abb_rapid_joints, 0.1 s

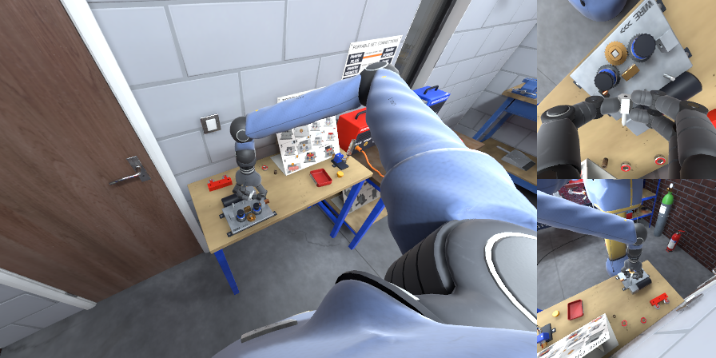R joints 91 42 -111 111 -71 -7 110, 680 -217 92, 1 -1 -100, 66 75 0, 13, tips 0 -20 159, 15 16 160, -15 16 161. Torso joints 812. Base. Camera 130 -42 809, 62 -30 -72, -44 -90 0
MoveAbsJ [91.3,41.6,-110.7,111.3,-71.3,-7.1,109.8], vmax, fine, tool0;
g_MoveTo 13.3;
Set_thumb [0.0,-20.1,159.0];
Set_index [15.2,15.7,160.4];
Set_middle [-15.2,15.6,160.6];
Set_torso [812.5];
Set_base [0.0,0.0,0.0];

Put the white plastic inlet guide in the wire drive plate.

MoveAbsJ [91.0,37.0,-110.2,111.6,-71.2,-6.7,129.1], vmax, fine, tool0;
g_MoveTo 0.0;
Set_thumb [0.0,-4.9,150.5];
Set_index [15.2,3.5,154.0];
Set_middle [-15.2,2.4,154.0];
Set_torso [815.4];
Set_base [0.0,-0.1,0.0];
